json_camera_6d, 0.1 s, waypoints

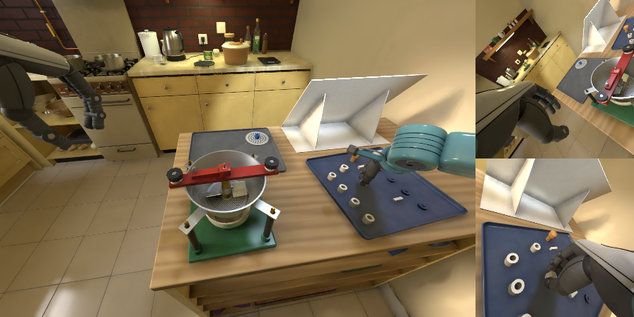R 382 64 505, 0 74 68, 66 -51 56, 10, tips 15 35 124, 24 58 125, 6 61 125. L -235 -42 247, 1 74 68, -17 67 -73, 36, tips 15 -21 124, 24 -72 125, 7 -72 125. Base. Camera 1298, 0 -74 -67
{"right": {"position": [0.382, 0.064, 0.505], "rotation": [-0.756, -0.443, 0.482, 0.655, -0.512, 0.555], "gripper": 0.010, "thumb": [0.015, 0.035, 0.124], "index": [0.024, 0.058, 0.125], "middle": [0.006, 0.061, 0.125]}, "left": {"position": [-0.235, -0.042, 0.247], "rotation": [0.985, 0.112, -0.130, -0.172, 0.666, -0.726], "gripper": 0.036, "thumb": [0.015, -0.021, 0.124], "index": [0.024, -0.072, 0.125], "middle": [0.007, -0.072, 0.125]}, "base": [0.000, 0.000, 0.000]}

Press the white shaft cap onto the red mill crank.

{"right": {"position": [0.277, 0.008, 0.423], "rotation": [-0.746, -0.449, 0.491, 0.665, -0.506, 0.549], "gripper": 0.000, "thumb": [0.015, 0.045, 0.121], "index": [0.022, 0.053, 0.123], "middle": [0.006, 0.055, 0.123]}, "left": {"position": [-0.235, -0.042, 0.246], "rotation": [0.984, 0.118, -0.132, -0.177, 0.664, -0.726], "gripper": 0.035, "thumb": [0.016, -0.021, 0.124], "index": [0.024, -0.073, 0.126], "middle": [0.006, -0.072, 0.125]}, "base": [0.000, 0.000, 0.000]}
